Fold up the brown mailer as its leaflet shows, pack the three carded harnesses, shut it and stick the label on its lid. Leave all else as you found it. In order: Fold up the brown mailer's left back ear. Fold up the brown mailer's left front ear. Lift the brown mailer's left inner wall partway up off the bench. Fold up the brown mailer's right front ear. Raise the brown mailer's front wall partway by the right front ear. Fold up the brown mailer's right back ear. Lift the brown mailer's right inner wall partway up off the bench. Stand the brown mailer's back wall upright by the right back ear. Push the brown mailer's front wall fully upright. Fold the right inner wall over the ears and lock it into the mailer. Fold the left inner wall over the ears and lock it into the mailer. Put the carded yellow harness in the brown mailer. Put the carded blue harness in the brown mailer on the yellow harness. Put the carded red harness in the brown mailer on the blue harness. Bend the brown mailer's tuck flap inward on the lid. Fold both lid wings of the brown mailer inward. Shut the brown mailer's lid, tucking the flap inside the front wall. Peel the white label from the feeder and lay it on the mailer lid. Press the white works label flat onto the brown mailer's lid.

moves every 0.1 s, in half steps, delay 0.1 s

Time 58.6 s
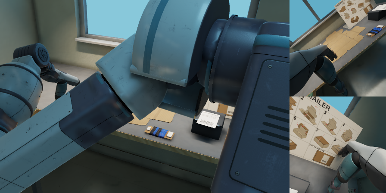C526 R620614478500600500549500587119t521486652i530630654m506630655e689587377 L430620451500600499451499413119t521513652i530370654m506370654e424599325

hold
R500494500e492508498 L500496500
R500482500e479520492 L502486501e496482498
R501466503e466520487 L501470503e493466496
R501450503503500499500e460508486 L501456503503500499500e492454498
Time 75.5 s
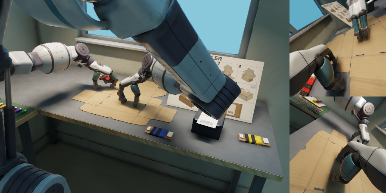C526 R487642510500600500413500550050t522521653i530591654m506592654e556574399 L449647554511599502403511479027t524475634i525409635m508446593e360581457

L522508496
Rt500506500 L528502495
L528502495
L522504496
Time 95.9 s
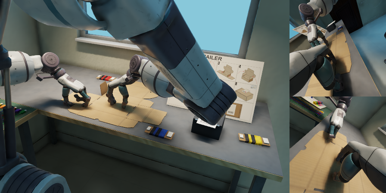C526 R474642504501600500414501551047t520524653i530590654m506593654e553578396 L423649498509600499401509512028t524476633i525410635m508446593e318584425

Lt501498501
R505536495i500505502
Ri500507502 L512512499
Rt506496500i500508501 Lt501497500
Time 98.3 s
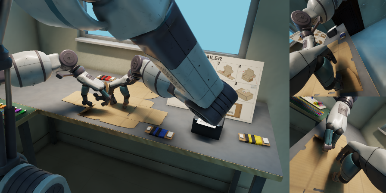C526 R475642504500600500414500551051t522523653i530595654m506593654e554578396 L450641488510599499401510512027t524475634i525410635m508446593e330590428

Ri500509501 L514522496t499501500
Ri499508501
L493494506
Rt502497501i499507501 L478468510t500500499
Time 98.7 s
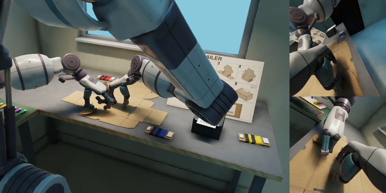C526 R475642504500600500414500551051t522522653i530595654m506592654e554578396 L452644487510599499401510512028t524476634i525410635m508446593e333591428

Rm499501500 L461444519
L450426522t501499499
Ri500506501 L439434537e460468515
L434458555
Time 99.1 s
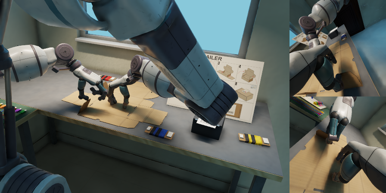C526 R475642504500600500414500551051t522522653i530595654m505593654e554578396 L444632490510599500401510512027t524476633i525410635m508446593e327587430

L430484572
Rt502498501i500506501 L429498583
Ri500505501 L429506585
L428510587
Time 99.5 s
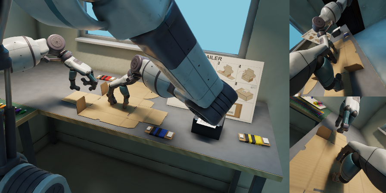C526 R475642504500600500414500551051t522522653i530595655m505593654e553578396 L430628504511599499401511512027t524475633i525410635m508446593e321581433

Ri500505501 L428508587
Rt502498501 L429508585
Ri500504501 L429512585
L431522583
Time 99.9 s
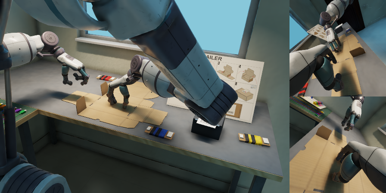C526 R475642504500600500414500551051t522522653i530594655m505593654e553578396 L416628521511599499401511512027t524475633i525410635m508446593e320577438

L445544566
Rt502499501i500504501 L470576541
Ri500504501 L490580517
L499552504
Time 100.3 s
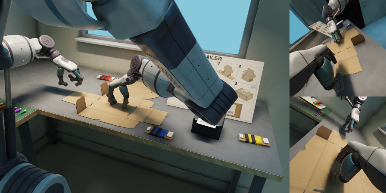C526 R474642504500600500414500551051t522522654i530594655m505593654e553577396 L406639532511599498401511512027t524475633i525410635m508446593e323576443

hold
Rt501499500i500503500
hold
hold
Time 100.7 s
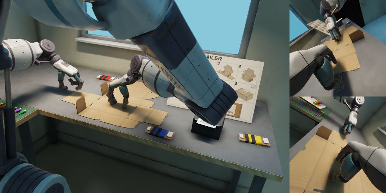C526 R474642504500600500414500551051t521522654i530594655m505593654e553577396 L406642531511599499401511512027t524475633i525410635m508446593e325577443

Rt501500500
L502506501
Rm501500500 L502508501
Ri500502501
Rt502501500
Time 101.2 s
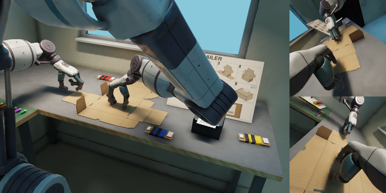C526 R474642504500600500414500552051t521522653i530594655m506593654e553578396 L406642531510599499401510512027t524475633i525410635m508446593e325577442

hold
Ri500502501
hold
Ri500501500 L502516501
Rt501502500 L504532501
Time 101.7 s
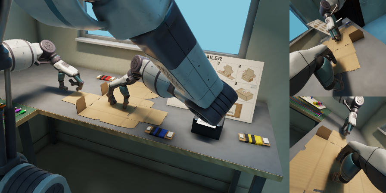C526 R474642504500600500414500552051t521522653i530594655m506593654e553578396 L407642531510599499401510512027t524475633i525410635m508446593e325577442

L508542500
L508540500
L514528498
Rt502503500i500500501m499500500 L521516494
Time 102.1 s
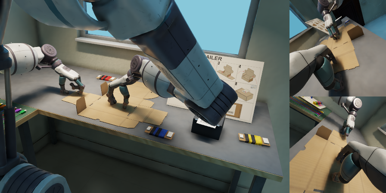C526 R474642504500600500414500552051t521522653i530594654m506593654e553578396 L408648531511599499401511512027t524475633i525410635m508446593e328579442

L528514490
L530514490t500500502
Ri501500501 L521514494i500499500
hold
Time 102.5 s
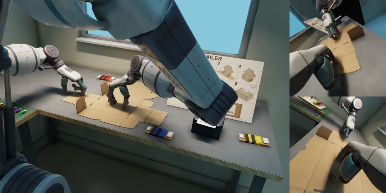C526 R474642504500600500414500552051t521522653i529594655m505593654e553578396 L411649530509600499401509512028t523476633i525410635m508446593e329580442

Rt502505500
L515518496t502497500
Rt502506501i501500500
L514512496t502496500
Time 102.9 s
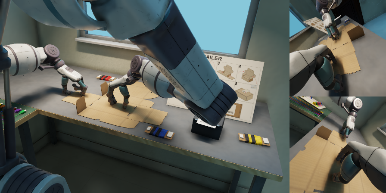C526 R474642504499600500414499552051t521521653i530593655m505593654e553578395 L411648530509600499401509512029t523477634i525409635m508446593e329580442

Rt503506501 L512500499
L512488499t503495499
L514476498
L518466497t504493497
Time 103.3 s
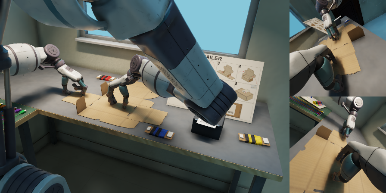C526 R474642504501600500415501552051t521522654i530594655m505593654e553578396 L411648529509600499401509512030t523478635i525409635m508446593e328580442

Rt502506499 L523460494
Ri500499500 L530462490t504492496
L534468489
L536476486t503491496
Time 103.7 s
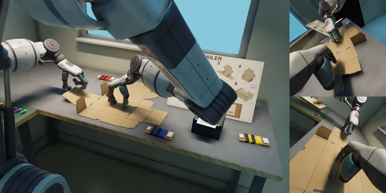C526 R474642504501600500414501552051t522522654i530594655m505593654e553577396 L413639529510600499401510512030t524477634i525409635m508446593e326578443

L536486486
Rt502507499i500498500 L516500492498500494500
L474514505497498488500
Ri500497500m501500500 L444534515497498482500t502497501
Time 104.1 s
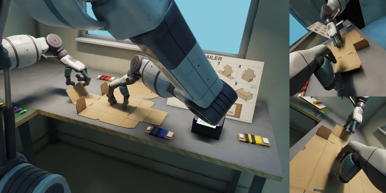C526 R475642504500600500414500552051t522523653i530595654m505593654e553577396 L418633527510599499401510513024t525472630i525409635m508446593e327578443

Ri500496501 L443552517496498478500t502499502
Ri500495501 L463560516497500480500t499504503
L484560508499500488500t498505502
Rt501506500 L505546503
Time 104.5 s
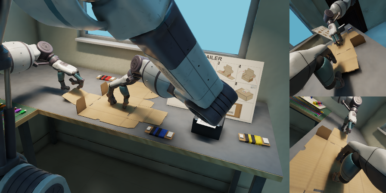C526 R474642504500600500414499552050t522523653i530594655m506593654e554578395 L409642529523597497404524512022t527470632i525409635m508446593e326580439

L523526494
Ri500497500 L534510489500500500500t499501500
L536506488
L534498489
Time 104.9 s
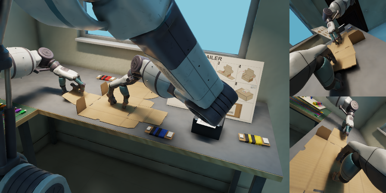C526 R474642504499600500414499552049t522524653i530593655m506593654e554578395 L412647528526597497404526512026t525474633i525409635m508446593e329583438

Rt500504500 L528476490
Ri500497499 L525456491
L525446491
L528446490
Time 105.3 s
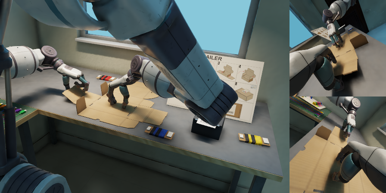C526 R474642504499600500414499552049t522524653i530593655m506593654e554578395 L418642526525597498404526512027t524474633i525409635m508446593e329583438

L529446492e487488507
R502536493500500500500t500503500i500496500 L533448491
L538454488
Rm499500500 L546458486
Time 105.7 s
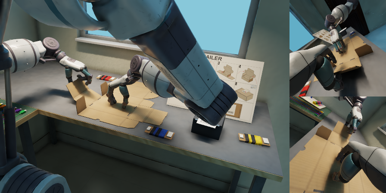C526 R474642504500600500415500552049t522524653i530593654m506593654e553578396 L423630524525597498404525512027t524475633i525409635m508446593e327581439

L548460485
Ri500496500 L557462483t500500501
L574466474
L589474468
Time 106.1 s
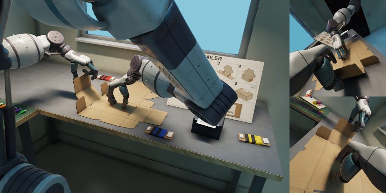C526 R474642504500600500415500552049t521524653i530593654m505593654e553578396 L433621520525597498404525512027t524475633i525409635m508446593e328581441

Rt500503500 L593486467
L576492474498500501500t501499499
L535480491497498505500
Rt501502501 L497460505500498508500t502498499m500502498
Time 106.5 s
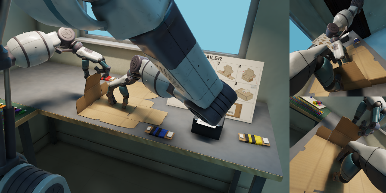C526 R474642504500600500415500552049t521524653i529593654m505593654e553578396 L449616514524597498404524512029t523476634i525409635m508444594e335583443

L479440514501498510500
Ri501496500 L480452510500500508500
L489476507m500499500
Rt500501500
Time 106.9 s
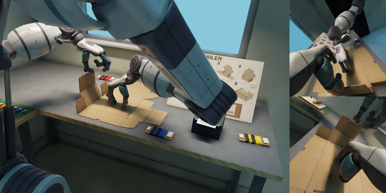C526 R474642504501600500415501552049t521524654i530593654m505593654e553578396 L447606515518598498402518512026t525474633i525409635m508446592e334578448

hold
Lt500501500
R504534493
R504508493
R508476490
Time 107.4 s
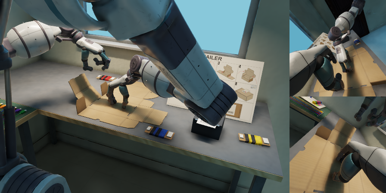C526 R474642504500600500415500552049t522524653i530593655m505593654e553578396 L446605515517598498402518512027t525475633i525409635m508445592e333578448

R523452477501500502500
R540438464503502503500t500499500i499501500
R557456441501502504500t500498500i499503500
R564472431502502506500
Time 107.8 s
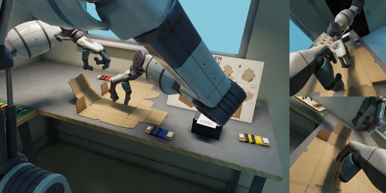C526 R479634501500600501415499553046t521525654i530590654m505593654e560575392 L447605516518598498402518512027t525475633i525409635m508445592e333578448

R571474432502502506500
R567478434502504506500
R546486455
hold
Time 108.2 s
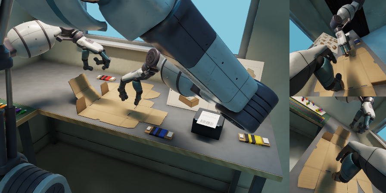C526 R492627488496600503416495554049t521523654i530593655m505593654e572569376 L447605516518598498402518512027t525475633i525409635m508445592e333578448

hold
hold
hold
hold
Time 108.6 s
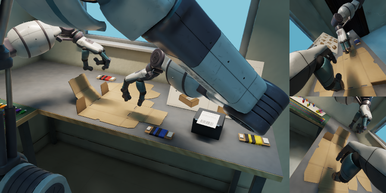C526 R494626485496600503416495555050t521523654i530593655m505593654e574568373 L446605516518598498402518512027t525475633i525409635m508445592e333578448

hold
R503504495
R503506497 L500504500
hold
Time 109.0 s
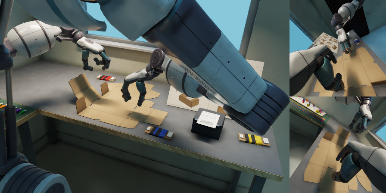C526 R494626485496600503416495555050t521523654i530593655m505593654e574568373 L447605515517598498402518512027t525475633i525409635m508445592e333578448

hold
hold
Lt500500501i500499502
Lt500505509i498492511
Lt501518518i497478518
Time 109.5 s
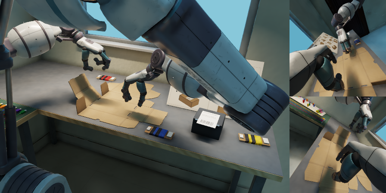C526 R495627485496600503416495555050t521523654i530593655m505593654e574568372 L447605515517598498402518512028t525475634i525408637m508445592e333578448

Lt501529518i497472515
Lt498530510i499472506
Lt497521501
Lt497510498
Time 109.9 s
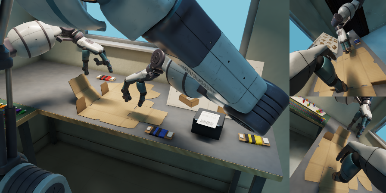C526 R494627485496600503416495555050t521523654i530593655m505593654e574568372 L447605515517598498402518512077t524507654i521374653m508445592e333578448

Lt498505499
hold
Ri500501500
Rt500494501i499508502m501492496
Rt500483501i496520502m501474481
Rt500472500i494526500m502463457
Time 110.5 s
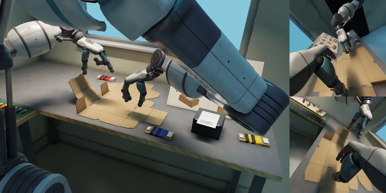C526 R494627485496600503416495555051t521522654i529595655m505591653e574568372 L447606515517598498402518512086t522514652i522371652m508445592e333578448

Rt501471498i494524498m502472449
Rt501479497i496518496m502487465
Rm501499483
Rt500497499m501500492
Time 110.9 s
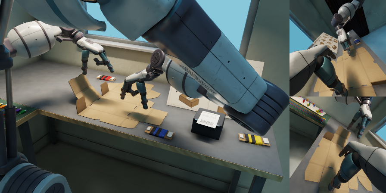C526 R494627485496600503416495555080t522489653i523625654m508554601e574568372 L447606515517598498402518512086t522514652i522371652m508445592e333578448

hold
Rm500500498
hold
R499502498t500506502i500498501 L503504497501500502500t500492502i500509502
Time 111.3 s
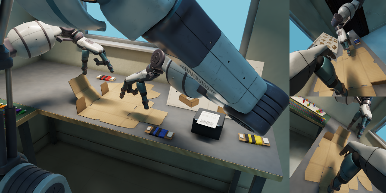C526 R494627485496600503416495555085t522486652i522630653m509554593e574568372 L447606515517598498402518512086t522514652i522371652m508445592e333578448

R501504496t500510502i500495502 L516516492502502506500t500489502i500513502
R504508491t499512501i499491502 L531530484501504510500t500486501i500515501
R505510488t499511500i499490501 L538538480502506514500t500488500i500512500
R505512488501500502500t500509499i500490500 L539538481502506514500t500489500i500510500
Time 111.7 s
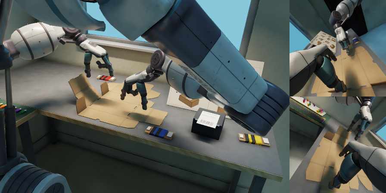C526 R495628484496600503416495555070t521498654i522622655m509554593e574568372 L450610513513599498402513513065t522501653i522386654m508445592e336579449

R503510489t500509500i500490500 L535536483503504512500t500490500i500510501
R503510489t500509500i500490500 L529540484501504510500t500489500i500511500
R503510489t500509496i500490499 L523540486503504510500t500489500i500511500
R505510488501502502500t501510490i500490493 L524540488502504508500t500490500i500505500
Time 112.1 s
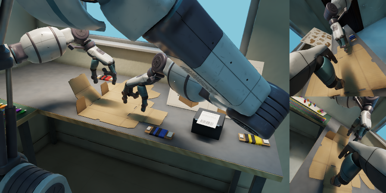C526 R496630481495600503417494555052t521509653i521609655m509554593e574568369 L456617510504600499402504517046t522488653i522399655m508445592e342580451

R505512488t502510486i501490488 L520540490502502506500t500492500i500504500
R505512488t502507487i503490484 L513542494t500498500i500503500
R503510489t502505489i502496491 L507542496501500502500t500497500
R503510489t501505494i502497493 L503542497i500504500
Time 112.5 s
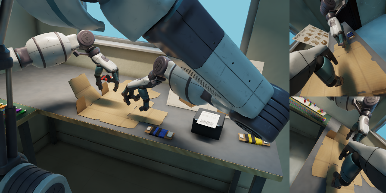C526 R497632479494600503417493555032t524521638i524594640m509554593e575568366 L460626508501600500402501518035t522480653i522405655m508445592e346582451

R503510489502500501500t500505496i499500501 L501540498t500491499i501509499m500500497
R503512489t500507498i500496501m500500498 L500540500t500501500i499500500m500500501
R503512487t500500499i500498498m500500499 L500540500t500501500
R505510488500502500500t500500502i501495497m500500499 L500538500501500502500m500500502
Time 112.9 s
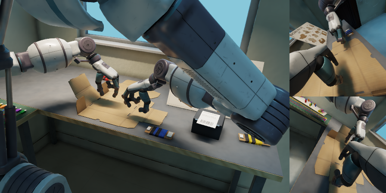C526 R497634477493600505417492555025t524528633i524592639m509555592e576568364 L460634508500600500402500518029t522476653i522409654m508445592e347584449

R505510488t500497500i500502498m500500501 L500536500
R505510488t500499500i500500499 L500532500
R503512489501500502500t500499499i500501499 L500528500
R503512489 L500522500
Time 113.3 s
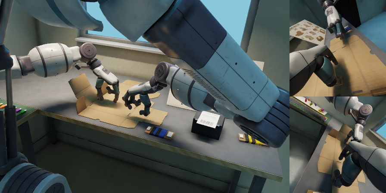C526 R498636475494600505418492556026t524526633i525591636m509554593e576568361 L460641508499600500402500518032t522478653i521406655m508445593e348586448

R504510491 L500518500
R506510490 L500518500
R505510488501502502500 L500518500
R505512488 L499526498i500499500
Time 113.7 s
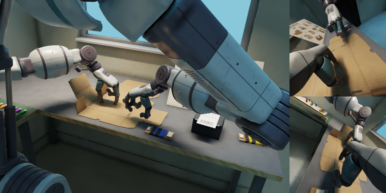C526 R499638473493600505418491556026t524526633i525591635m509555593e576568359 L460643508500600500402500518032t522479653i521407654m508445593e349586447

R504512491 L498534499500500500500
R504512493 L498538499t499499500
R504512493 L496540499
R505510497 Li500498501
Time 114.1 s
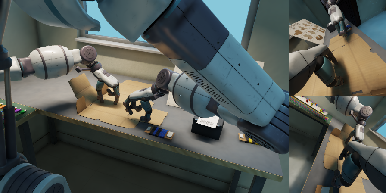C526 R499641469492600505418490557026t524526633i525591635m509555593e577568356 L460643508500600500402500518033t522480653i522407654m508445593e350586447

R504504501
R503500505502500501500 Lt499498501i499497501
Lt499497501
hold
